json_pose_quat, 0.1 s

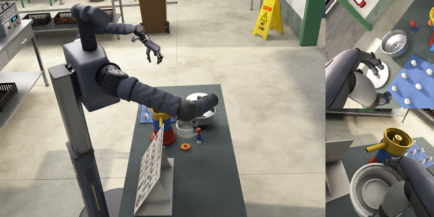R 437 -202 217, -32 -3 -95, -19 98 3, 96, tips 15 -18 120, 22 113 120, 4 107 125, -12 103 122, -28 103 103. L 540 341 365, -2 -2 -100, -57 82 0, 47, tips 15 -15 124, 24 -78 126, 6 -78 126, -10 -40 66, -21 -39 60. Base. Camera -337 -1480 1336, 37 74 -55, 87 -49 -7
{"right": {"position": [0.437, -0.202, 0.217], "rotation": [0.162, 0.096, -0.982, -0.001], "gripper": 0.096, "thumb": [0.015, -0.018, 0.120], "index": [0.022, 0.113, 0.120], "middle": [0.004, 0.107, 0.125], "ring": [-0.012, 0.103, 0.122], "little": [-0.028, 0.103, 0.103]}, "left": {"position": [0.540, 0.341, 0.365], "rotation": [0.013, 0.298, -0.955, 0.004], "gripper": 0.047, "thumb": [0.015, -0.015, 0.124], "index": [0.024, -0.078, 0.126], "middle": [0.006, -0.078, 0.126], "ring": [-0.010, -0.040, 0.066], "little": [-0.021, -0.039, 0.060]}, "base": [0.000, 0.000, 0.000]}

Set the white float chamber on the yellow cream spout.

{"right": {"position": [0.451, -0.160, 0.246], "rotation": [0.162, 0.058, -0.985, -0.007], "thumb": [0.012, -0.003, 0.123], "index": [0.020, 0.091, 0.126], "middle": [0.005, 0.096, 0.126], "ring": [-0.012, 0.100, 0.122], "little": [-0.028, 0.104, 0.103]}, "left": {"position": [0.540, 0.342, 0.365], "ring": [-0.010, -0.040, 0.065]}}
